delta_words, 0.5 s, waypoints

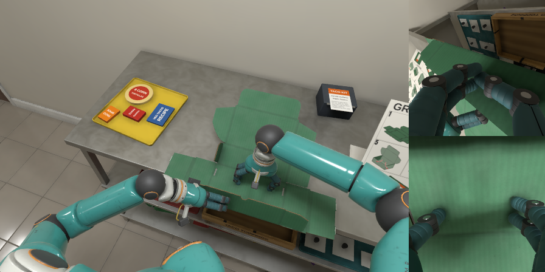R 161 754 403, -1 100 2, -95 -1 31, 81, tips 0 -49 145, 12 50 146, -12 49 147. L 57 723 323, 78 62 7, -55 64 54, 0, tips 0 5 144, 12 -2 146, -12 -4 147. Base. Camera 1633, 0 79 62, 100 0 0

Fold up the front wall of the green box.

R right 2 down 13 near 3 tipleft 1 open 7t500495501i500503500m500503500 L left 95 down 12 away 19 tipnear 7 tipleft 3 open 1t500496499i500503499m500505498 B500500500
